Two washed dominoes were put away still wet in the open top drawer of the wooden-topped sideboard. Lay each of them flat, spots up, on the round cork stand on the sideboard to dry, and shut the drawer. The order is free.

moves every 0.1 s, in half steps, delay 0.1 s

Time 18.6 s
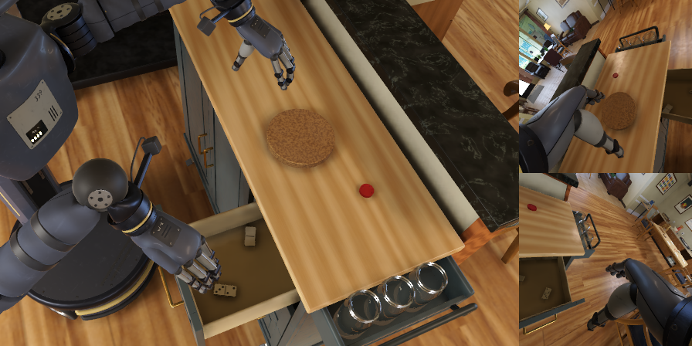C559 R482694317500600500592500461096t515488623i521606624m504606625r487607622l472604602e401690294 L515694424500600500408500539096t515512623i521394624m504394625r487393622l472396602e474688500

hold
Lm500502500
Li498500500m500519499r500511501l500502501
Li496500500m500544485r500542494l502524507
Li495500500m501554462r502563467l506554496
Lm502539457r503549448l507560467
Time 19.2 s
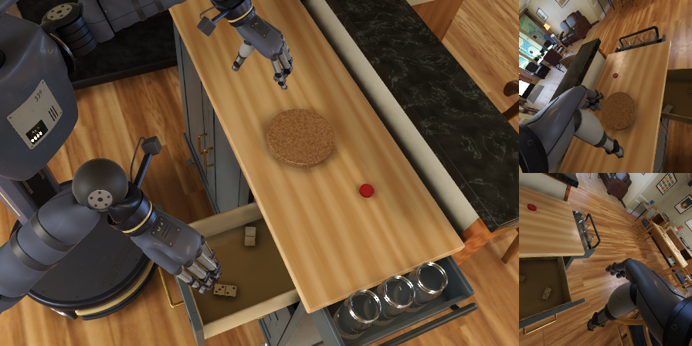C559 R482694317500600500592500461096t515488623i521606624m504606625r487607622l472604602e401690294 L515694424500600500408500539084t515512623i518395624m504430616r487426619l473413608e474688500

Li498500500m501516471l504536455
Lm501503489l501509467
R500500500 Lm501501494r500500496l500499486
L500500500t500499500i500501500m500500495r500499495l501499494
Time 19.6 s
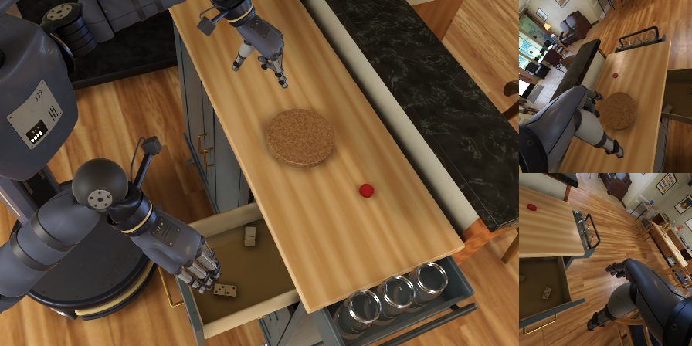C559 R482694317500600500592500461096t515488623i521606624m504606625r487607622l472604602e401690294 L515694424500600500408500539072t515512623i515395624m506456579r490461570l478462564e474688500

L499508493500502500500t500491501i500509501
L496520479499506502500t500486501i500512501m500500499
L492534462501512503500t500485501i500515501
L487548447501518503500t500487500i500514500
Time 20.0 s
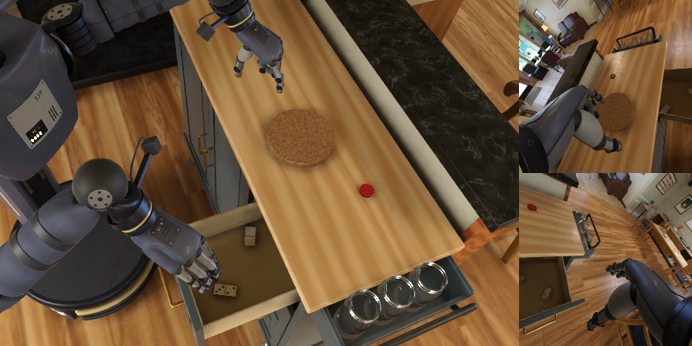C559 R482694317500600500592500461096t515488623i521606624m504606625r487607622l472604602e401690294 L515697421499600500409499541054t515501624i515406625m506457574r490460566l479461559e474689499

L486562436500522504500t500487500i500513500
L484570428500524504500t500492500i500506500m500500499
L481574425500526504500t501478498i501519498m500500497r500500498l500499498
L479574424500526504500t500499500i500503500m500499500r499500500l500499500
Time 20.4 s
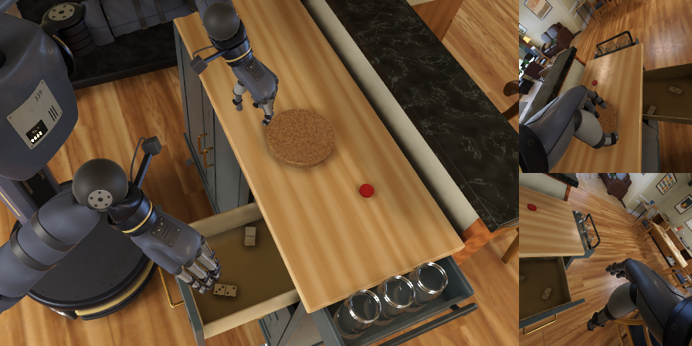C559 R482694317500600500592500461096t515488623i521606624m504606625r487607622l472604602e401690294 L511711407496600501418496556033t515486624i515420625m506457574r490460566l479461559e478695493

L479574424498524504500t501486498i501514498m500500499r500500499l500500499e514528460
L479574424498524504500t499508501i499492501m500500502r500500501l500501501e513530458
L479574426498524504500e512534455
L478576428498524504500l500500501e510536454
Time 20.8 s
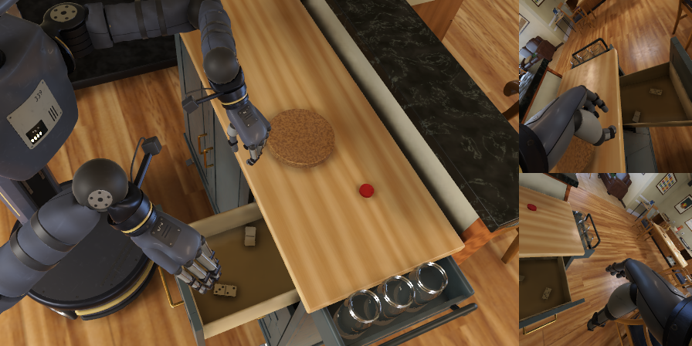C559 R482694317500600500592500461096t515488623i521606624m504606625r487607622l472604602e401690294 L507727390493600502430493571023t515479624i516427625m506457574r490460566l479461559e481702484

L480578429498524504500t500503500e508538449
L482578430498524504500e505538450
L481580431498522504500
L483580432497520501500
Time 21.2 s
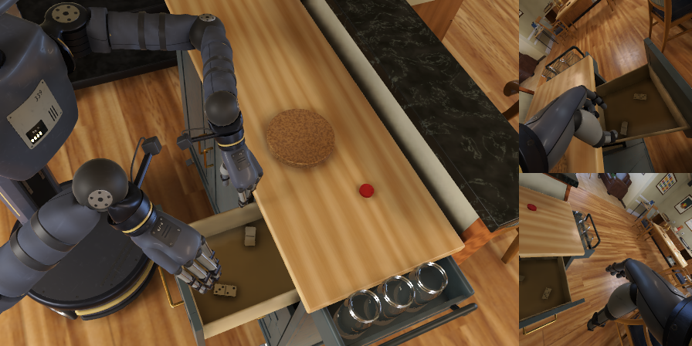C559 R482694317500600500592500461096t515488623i521606624m504606625r487607622l472604602e401690294 L502745374491599504444492583031t515485625i515421626m506456574r490460566l479461559e483710473

L486582436497520501500
L489582439497520503500
L493586443495518502500
L497590445496516500500
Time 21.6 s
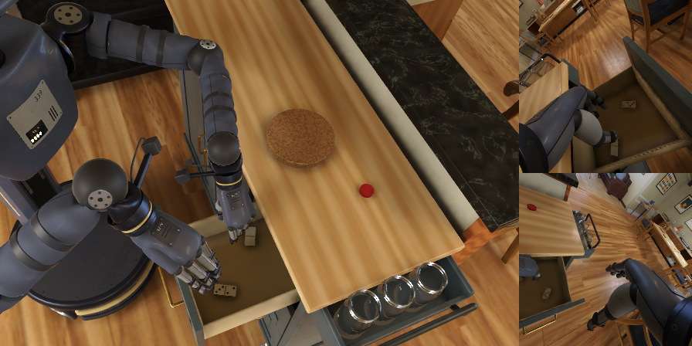C559 R482694317500600500592500461096t515488623i521606624m504606625r487607622l472604602e401690294 L499763360489599504458492590031t515485625i515421626m506456574r490460566l479461559e482719461

L500592448496516500500
L501594451495516502500e479544450
L504594454493514501500e477542451
L504592458494512500500
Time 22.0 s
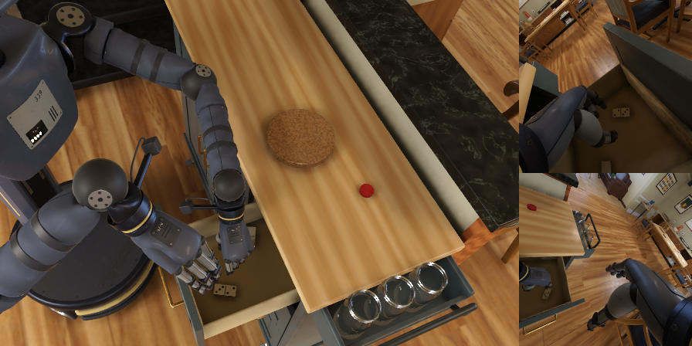C559 R482694317500600500592500461096t515488623i521606624m504606625r487607622l472604602e401690294 L499783349488599502470494595031t515485625i515421626m506456575r490460566l479461559e478730449

L504584465494510500500
L503572471494508500500
L502554479494504500500
L502536486494502498500
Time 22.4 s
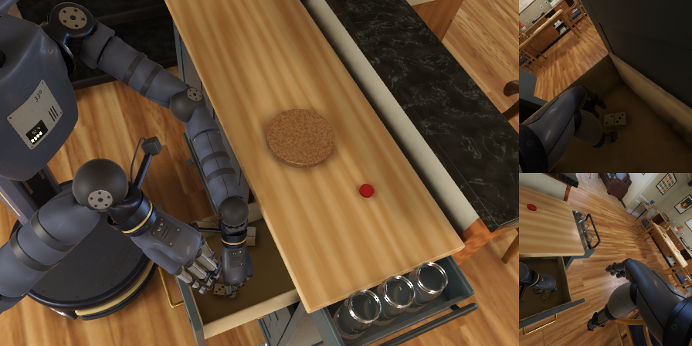C559 R482694317500600500592500461096t515488623i521606624m504606625r487607622l472604602e401690294 L499801341487599499477498597031t515485625i515421626m506456575r490460566l479461559e472739438

L501520492496502498500
L502510496
hold
hold
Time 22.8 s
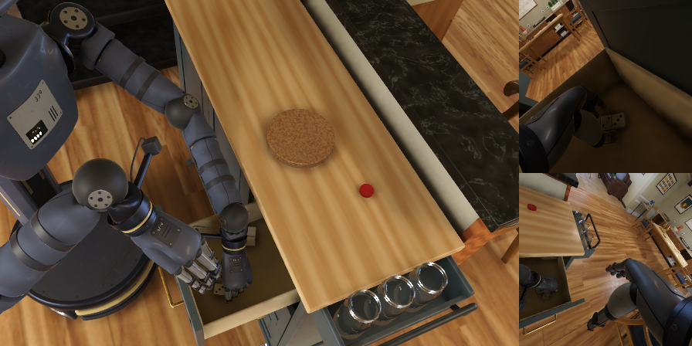C559 R482694317500600500592500461096t515488623i521606624m504606625r487607622l472604602e401690294 L500805339488599497478500598031t515485625i515421626m506456575r490460566l479461559e469742435

L500502500
L501516503
L499530502
L500528500
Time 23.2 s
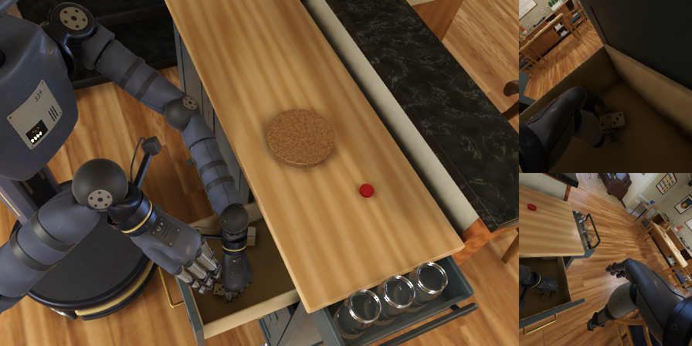C559 R482694317500600500592500461096t515488623i521606624m504606625r487607622l472604602e401690294 L500807340488599497478500598031t515485625i515421626m506456575r490460566l479461559e468743435

L502518501
L500510500
L497506501
hold
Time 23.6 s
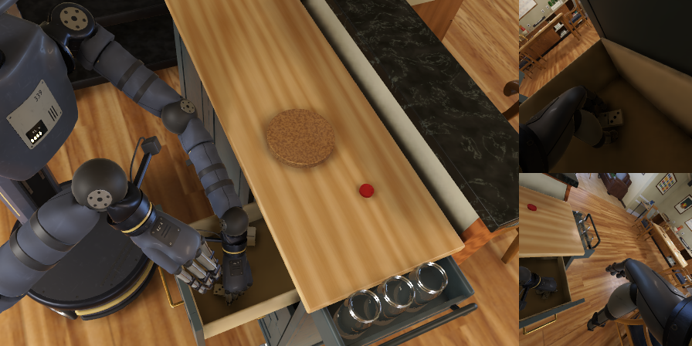C559 R482694317500600500592500461096t515488623i521606624m504606625r487607622l472604602e401690294 L500810339488599497478500598031t515485625i515421626m506456575r490460566l479461559e467744433

Lt501495500i500504500
Lt500487500i500512500
Li500512500
Lt500487500i500512500
L500506500t500489500i500506500
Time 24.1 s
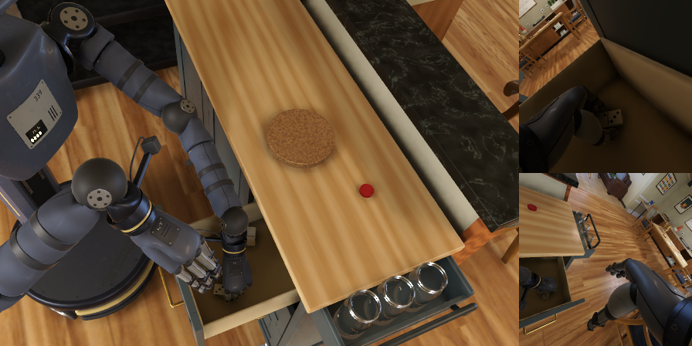C559 R482694318500600500592500462096t515488623i521606624m504606625r487607622l472604602e401690294 L500810340488599497478500598020t514479625i515431626m506456574r490460566l479461559e467744433

Lt501495499i501504499
Lt501487496i502511496m500500498r500499498l500500498
Lt502480494i503518494m500500497r500500497l501500497
Lt502477493i503518494m500500497r500500497
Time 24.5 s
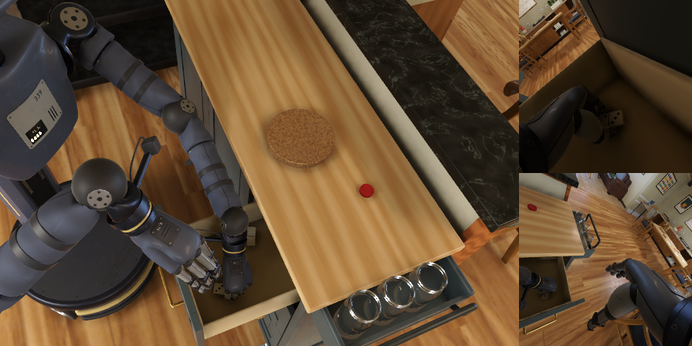C559 R482694317500600500592500461096t515488623i521606624m504606625r487607622l472604602e401690294 L500810340488599497478500598016t515477625i515435625m506456574r490460566l478461559e467744433

Li503518494m500500497r500500497l501499497
Li502519494m500500497r500500497
Lm500500497r500500497l500500498
Lm500500497r500500497l500500498
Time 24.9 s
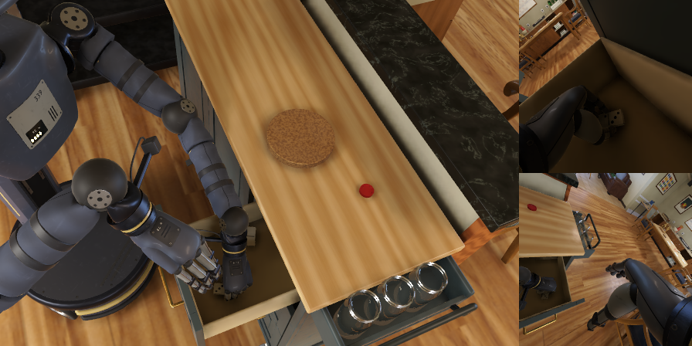C559 R482694317500600500592500461096t515488623i521606624m504606625r487607622l472604602e401690294 L500810340488599497478500598015t515476624i516435625m506456570r490460562l479460555e467744433

L500502500
L499488502m500500497r500499497l500499498
L498466504503502499500
L501442509t500482495i503517494m500500497l500499498e528468522
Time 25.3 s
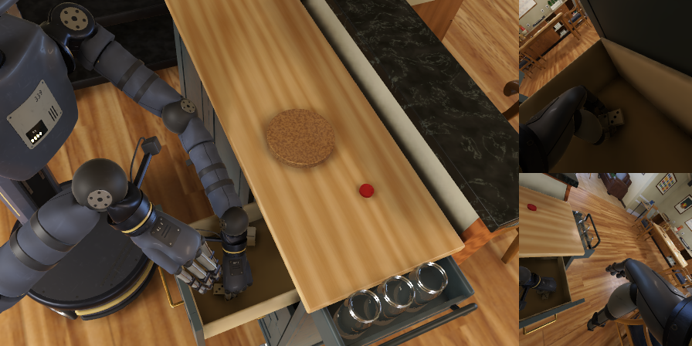C559 R482694317500600500592500461096t515488623i521606624m504606625r487607622l472604602e401690294 L500810340488599497478500598014t516475624i515435626m506456567r490460558l479460553e467744434

L501424513504502500500t500488498i502512497r499499499
L501410518507502499500t500490498i502511497m500499498l500499499
L502402520507504499500t500487497i502513496r500499499
L503400525504504500500t500484496i502515495r500498499
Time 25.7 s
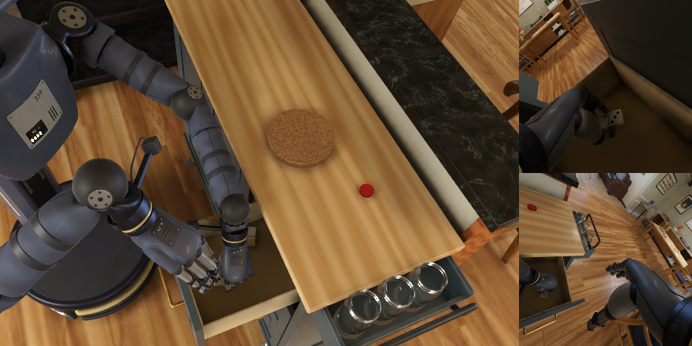C559 R482694317500600500592500462096t515488623i521606624m504606625r487607622l472604602e401690294 L500794343489599501480497598015t515476624i515435626m507456563r490458557l478459551e473736439

L504398528504504500500t500482496i502516495
L507398531t501480495i503518494
L510400532502502501500t501478494i503520493e521444528
L513404538t501479494
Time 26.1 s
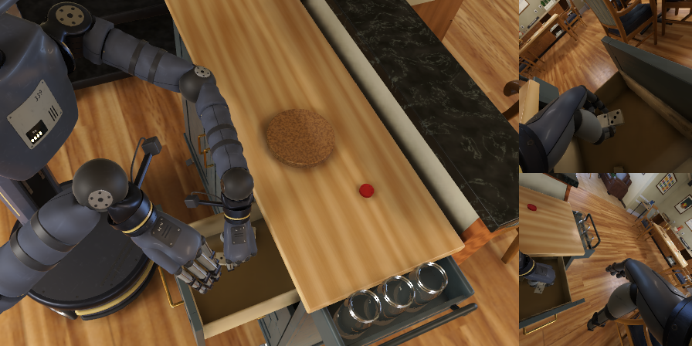C559 R482694317500600500592500462096t515488623i521606624m504606625r487607622l472604602e401690294 L501772349490599504482494598015t515475624i515435625m507455563r490457556l478458551e479726446

L517406542501502503500
L526412548t501481495i503518494
L532420554501500503500t501479494i503520493
L538434559501498503500t501482495i503517494
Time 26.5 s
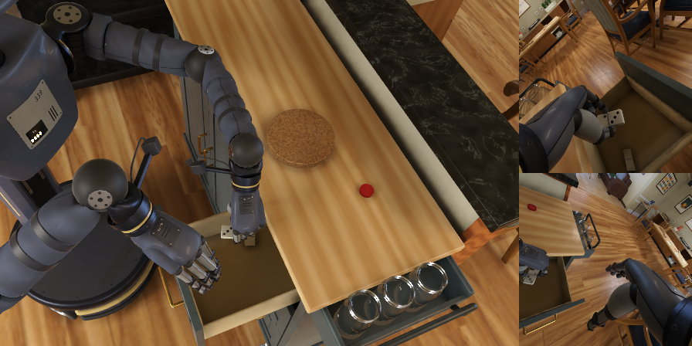C559 R482694317500600500592500461096t515488623i521606624m504606625r487607622l472604602e401690294 L505751358490599504483494598015t515475624i515435625m507455563r490457556l478458551e482716453

L546446562499498502500t501484496i503515496
L556458569499496502500t500486496i502513496
L563468574499496502500t500490498i501509498
L565478577499496502500e500486537
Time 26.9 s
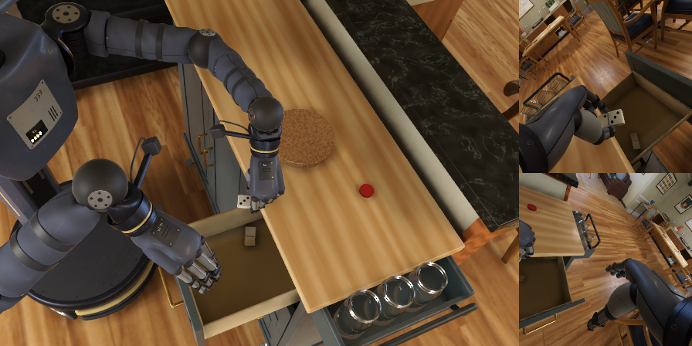C559 R482694317500600500592500461096t515488623i521606624m504606625r487607622l472604602e401690294 L515739372488599504481494598015t515475624i516435625m507455563r490457556l478458551e483711461

L567484580497494501500e503484534
L567488580497494501500
L566494581498494499500
L565496583498492499500
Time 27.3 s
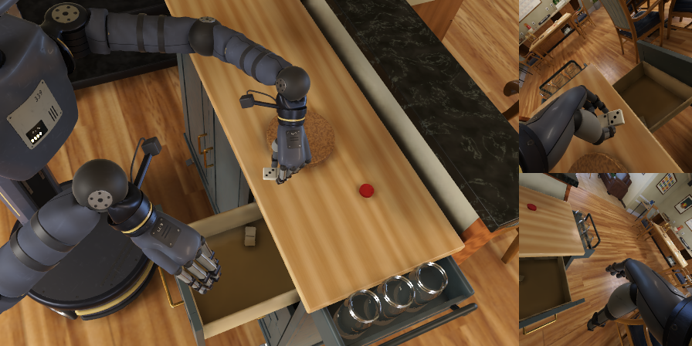C559 R482694317500600500592500461096t515488623i521606624m504606625r487607622l472604602e401690294 L528735387487599502478495597016t515476624i515434626m507455563r490457556l478458551e483708469

L563500583498492499500
L561502582498492499500
L557504578496492498500
L548506567496494498500
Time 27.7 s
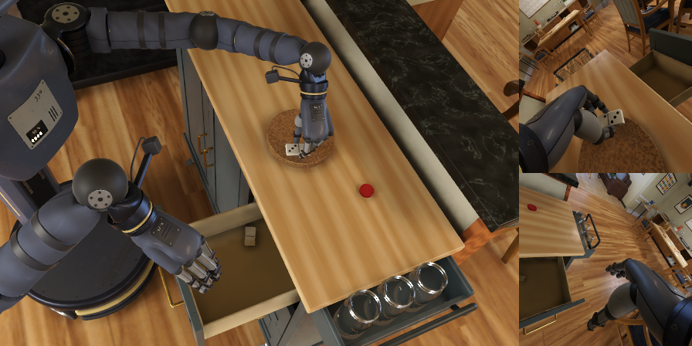C559 R482694317500600500592500461096t515488623i521606624m504606625r487607622l472604602e401690294 L544735407487599499472497596016t515476624i515434626m507455563r490457556l478458551e483707473

L537508557498494499500
L527506539t500489498i502512497
L517504527501498498500t500490498i502511497
L508502512501498498500
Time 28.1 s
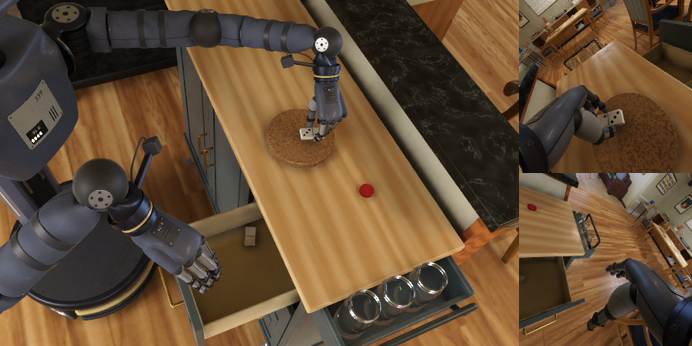C559 R482694317500600500592500461096t515488623i521606624m504606625r487607622l472604602e401690294 L553736419487599496468500595016t515476624i515434626m507455563r490457556l478458551e483706474

L504500506i501510497
hold
hold
hold
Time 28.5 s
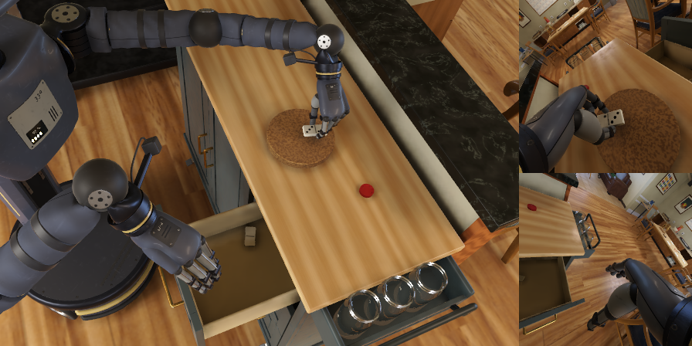C559 R482694317500600500592500461096t515488623i521606624m504606625r487607622l472604602e401690294 L554737421488599496467500594016t514476625i515435625m507455563r490457556l478458551e483706474

L500514500e499504508
L500528500e499510508
L500526500
L500518500t500492498i501508498
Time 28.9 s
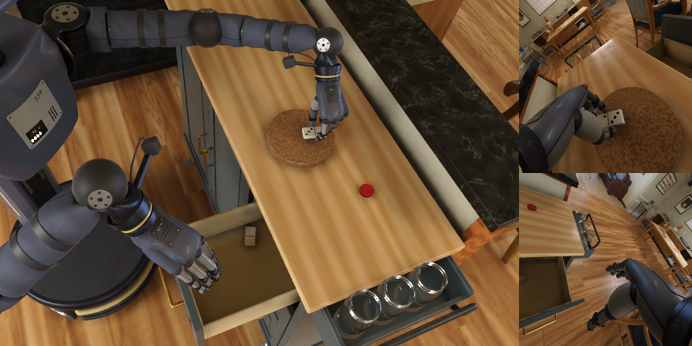C559 R482694317500600500592500461096t515488623i521606624m504606625r487607622l472604602e401690294 L554740421488599496467500594016t514476625i515435625m507455563r490457556l478458551e483707474

Lt500497500i500503500
Lt500501500i500499500
Lt500502500i500498500
Lt500503500i500497500
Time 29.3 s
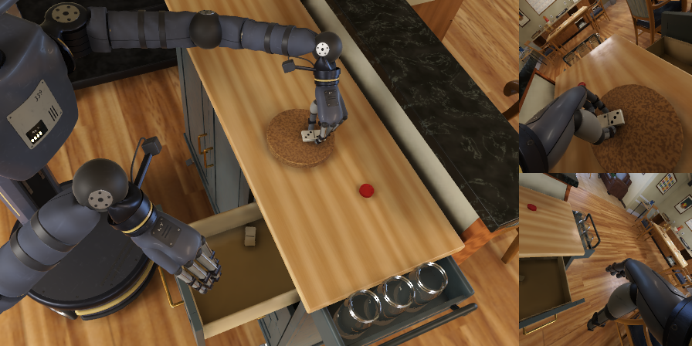C559 R482694317500600500592500461096t515488623i521606624m504606625r487607622l472604602e401690294 L554742421488599496467500594017t514477625i515433626m507455563r490457556l478458551e483708475

Lt500504500i500496500
Lt500510500i500488500m500501505r500502504l500502504
Lt500513500i500484500m500501506r500501503l500501503
Lm500500506r500502506l501502505
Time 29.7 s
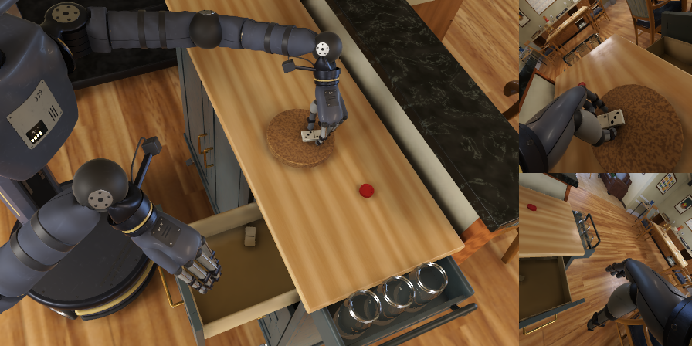C559 R482694317500600500592500461096t515488623i521606624m504606625r487607622l472604602e401690294 L554742421488599496467500594026t514482625i515427626m507456564r490457557l478459552e483708475

Lt501505500m500500506r500501504l501500503
Lm500500505r500500504l500500503
Lr500500502l500500502
Lr500500502
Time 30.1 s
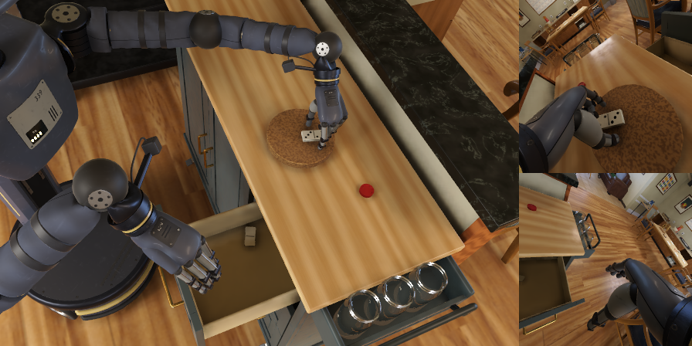C559 R482694317500600500592500461096t515488623i521606624m504606625r487607622l472604602e401690294 L554742421488599496467500594041t515492625i515415626m507456572r490459562l479460556e483708475

Lm500500501r500500502l500500501
Lr500500502l500500501
Lr500501501
hold
L498498499l501501501
L496484498
L492470492500498500500
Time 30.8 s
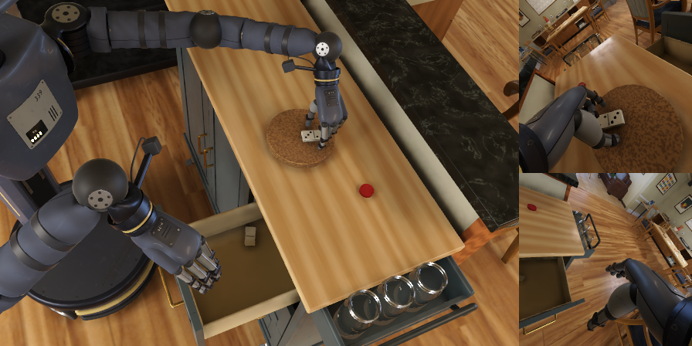C559 R482694317500600500592500461096t515488623i521606624m504606625r487607622l472604602e401690294 L554742421488599496467500594042t515492625i515415626m507456574r490460566l478461559e483708475

L476460475503496499500
L457460458508492497500
L439474442510488496500
L427490431510486496500e497498529
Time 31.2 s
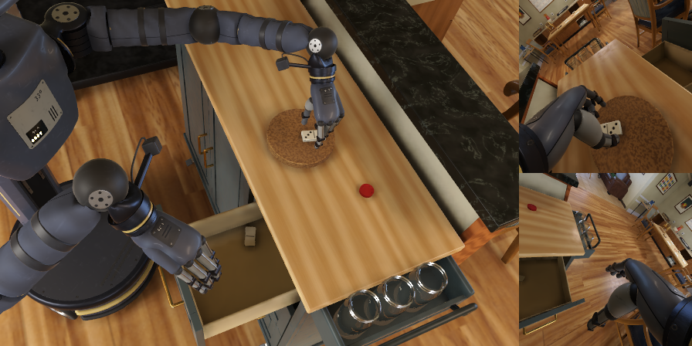C559 R482694317500600500592500461096t515488623i521606624m504606625r487607622l472604602e401690294 L550735417489599498465498594042t515492625i515415626m507456574r490460566l479461560e482707478

L421504428510486498500
L421508428510486498500t500498500i501502500
L421512430509484495500t500497500i501503500
L421512430509484495500i500503500
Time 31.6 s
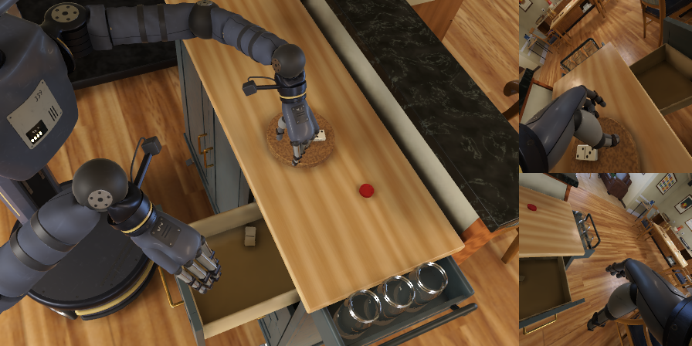C559 R482694317500600500592500461096t515488623i521606624m504606625r487607622l472604602e401690294 L533734401492600506454491588041t515492625i515415626m507456574r490460566l479461560e482707482

L422518433509484495500t500497500i500504500
L422526433509484495500t500497500i500504500e505496467
L426536439506484496500e505498461
L432544444506482496500t500501500i500501500
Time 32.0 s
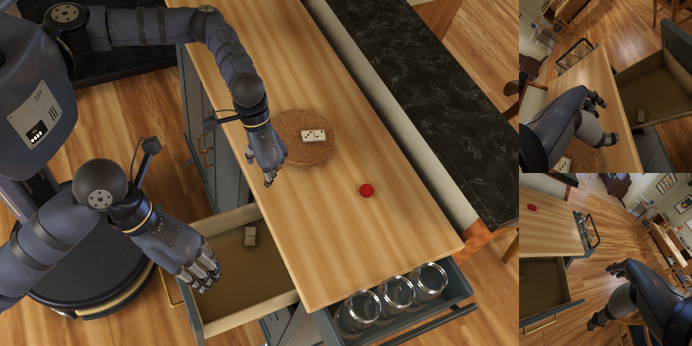C559 R482694317500600500592500462096t515488623i521606624m504606625r487607622l472604602e401690294 L515738386496599512443488581035t515488625i515420626m507456574r490460566l479461560e483706476

L441558449508480497500t500496499i500506499m500500499
L448572453508480497500t500498500i499500500m499500500
L456582460508480497500t500495499i500504499
L466586467508478497500t499500500i500497500m500500501
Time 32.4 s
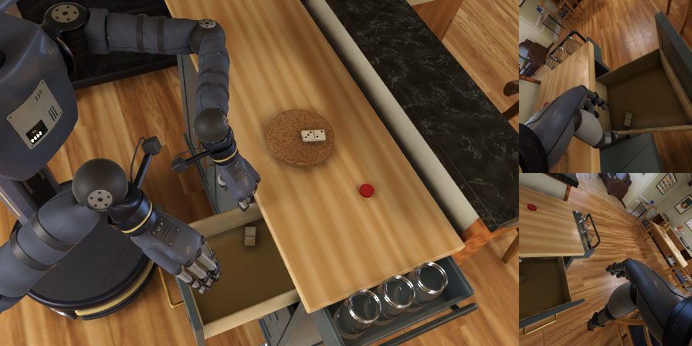C559 R482694317500600500592500461096t515488623i521606624m504606625r487607622l472604602e401690294 L502751375497599517431486571030t515485624i515424625m506456574r490460566l479461560e483709465

L480594474506476496500e493538454
L495598481506476496500t500501500e491540459
L513596490506476496500e489540463
L527590498505476493500
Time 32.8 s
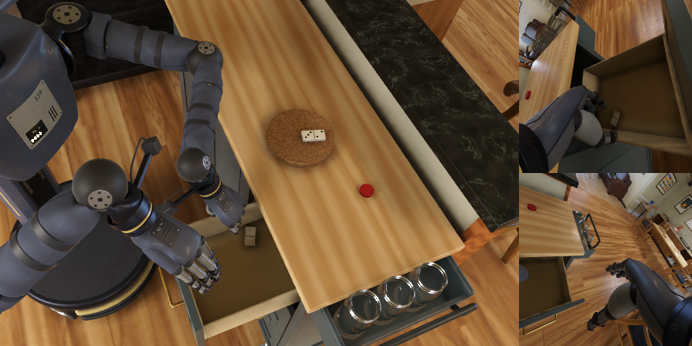C559 R482694317500600500592500461096t515488623i521606624m504606625r487607622l472604602e401690294 L497769370496598521421485559031t515485624i515422625m506456575r490460566l479461560e482718455

L538580507506476492500
L544574514506478492500
L548568520505480487500
L549564523507480483500
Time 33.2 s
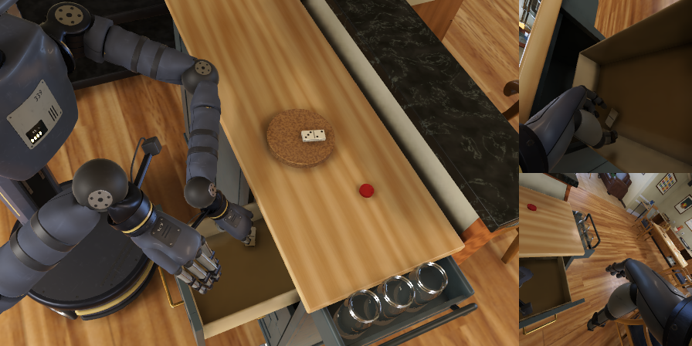C559 R482694317500600500592500461096t515488623i521606624m504606625r487607622l472604602e401690294 L504788370497597525411486543031t515485624i515421625m506456575r490460566l479461560e479726449

L541556521510484482500e488522476
L527546518510488482500e490516478
L519532512508492486500
L510520508506494492500
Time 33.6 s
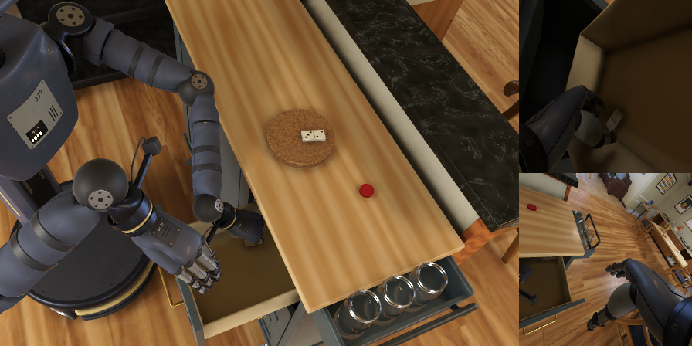C559 R482694317500600500592500461096t515488623i521606624m504606625r487607622l472604602e401690294 L514802375505595532404496529031t515485624i515421625m506456575r490460566l479461560e477731444

L505510504502496494500
L501504503
hold
hold
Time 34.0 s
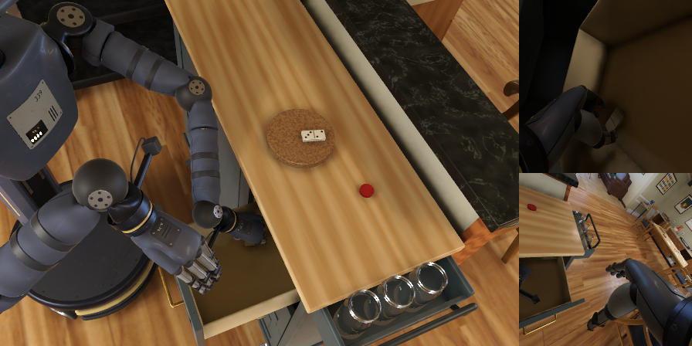C559 R482694317500600500592500461096t515488623i521606624m504606625r487607622l472604602e401690294 L516805376508594534403499526031t515485624i515421625m506456575r490460566l479461560e475733442

L500500500
hold
L500502500
L499516502
L501530503
L501528503
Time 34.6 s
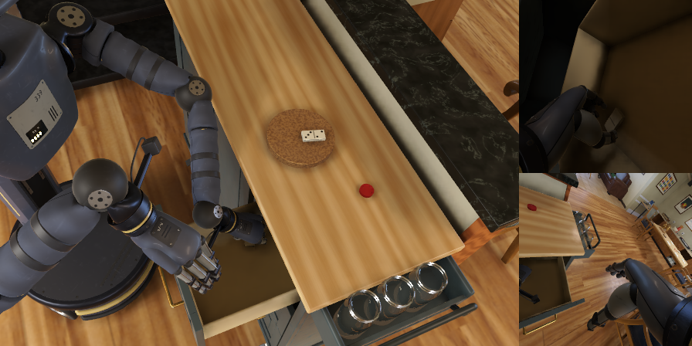C559 R482694317500600500592500461096t515488623i521606624m504606625r487607622l472604602e401690294 L516807377508594534403499526031t515485624i515421625m506456575r490460566l479461560e475734442

L499518502
L500508500
hold
hold
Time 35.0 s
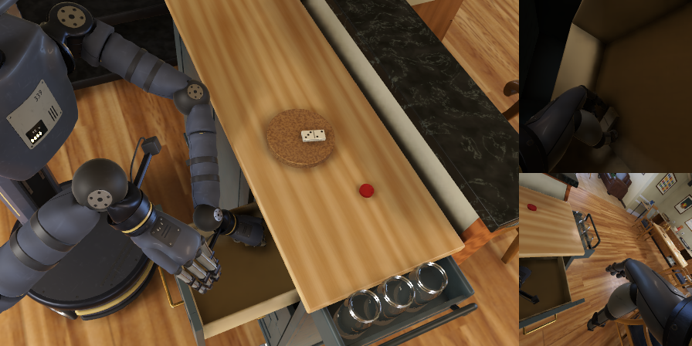C559 R482694317500600500592500461096t515488623i521606624m504606625r487607622l472604602e401690294 L516810377509594534403500526031t515485624i515421625m506456575r490460566l479461560e474736442

Lt500496500i500504500
Lt500488500i500512500
hold
Lt501489500i501512500
Lt501499500i501504500
